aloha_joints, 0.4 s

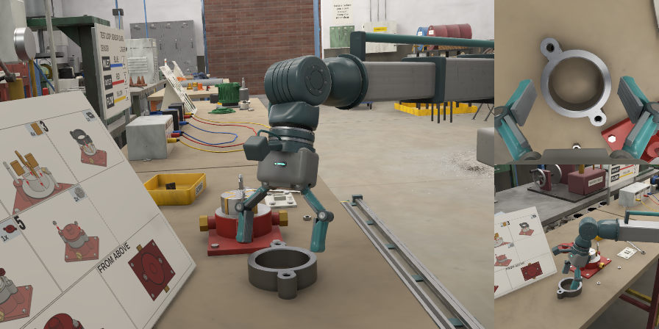R joints -36 93 181 181 7 -74 158, 753 553 45, 19 29 -94, 84 -54 1, 96. Torso joints 522. Base. Camera 828 1253 302, -5 -98 -20, -100 7 -5
[-0.636, 1.627, 0.181, 0.181, 0.125, -1.296, 2.757, 1.00, 0.522, 0.000, 0.000, 0.000]

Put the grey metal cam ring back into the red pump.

[-0.636, 1.619, 0.180, 0.180, 0.127, -1.285, 2.755, 1.00, 0.522, 0.000, 0.000, 0.000]
